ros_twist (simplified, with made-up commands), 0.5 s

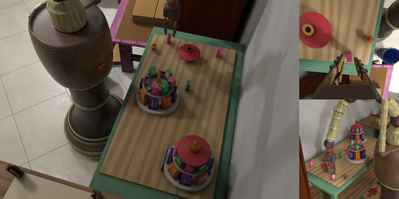R 265 494 864, 0 0 -100, -84 -53 0, 34. Base. Camera 956 -513 1986, -35 42 -84, 76 65 0

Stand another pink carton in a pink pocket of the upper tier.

twist: {linear: {x: -0.001, y: -0.001, z: -0.062}, angular: {x: 0.00, y: -0.01, z: -0.02}}
gripper: {position: 0.017}
cmd_vel: {linear: {x: 0.000, y: 0.000}, angular: {z: 0.000}}
